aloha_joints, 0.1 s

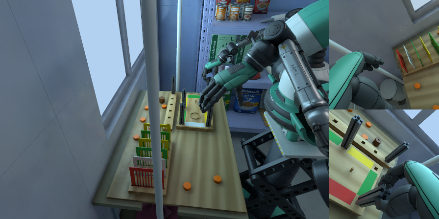R joints 54 130 -71 135 86 -26 18, 318 -442 169, 1 -1 -100, 100 -1 1, 19, tips 15 31 124, 24 65 125, 7 65 125, -10 43 56, -22 42 51. L joints 114 65 -61 134 91 -110 75, 348 200 418, 0 0 -100, -98 -18 0, 96, tips 15 12 123, 21 -106 124, 4 -106 125, -13 -107 122, -28 -104 102. Torso joints 276. Base. Camera 454 707 754, 11 -80 -59, -99 -12 -1
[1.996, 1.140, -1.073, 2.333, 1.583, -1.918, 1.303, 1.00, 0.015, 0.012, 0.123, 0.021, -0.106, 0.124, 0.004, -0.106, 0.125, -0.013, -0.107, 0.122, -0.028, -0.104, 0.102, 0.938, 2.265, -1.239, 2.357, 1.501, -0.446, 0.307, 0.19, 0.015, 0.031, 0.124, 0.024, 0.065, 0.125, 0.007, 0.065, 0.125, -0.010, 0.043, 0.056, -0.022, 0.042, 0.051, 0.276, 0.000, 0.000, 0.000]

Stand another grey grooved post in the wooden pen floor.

[1.997, 1.137, -1.074, 2.331, 1.582, -1.918, 1.304, 1.00, 0.015, 0.012, 0.123, 0.021, -0.106, 0.124, 0.004, -0.106, 0.125, -0.013, -0.107, 0.122, -0.028, -0.104, 0.102, 0.929, 2.252, -1.252, 2.352, 1.472, -0.433, 0.327, 0.04, 0.016, 0.048, 0.119, 0.023, 0.058, 0.123, 0.006, 0.056, 0.122, -0.011, 0.043, 0.056, -0.022, 0.042, 0.051, 0.276, 0.000, 0.000, 0.000]
